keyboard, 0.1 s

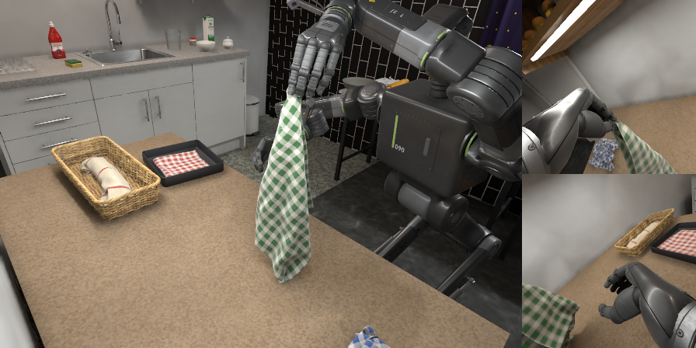R 38 433 807, -19 40 -90, -98 0 21, 32, tips 15 23 124, 21 70 126, 4 70 125, -12 71 121, -28 73 109. L 70 167 607, -29 91 -28, 31 37 88, 0, tips 14 -40 125, 21 -51 126, 4 -47 125, -12 -47 121, -28 -49 109. Base. Camera 603, 2 50 87, 100 -4 0

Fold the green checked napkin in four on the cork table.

R> d5 s8 k1 e2 x1 L> a3 r2 s3 q1
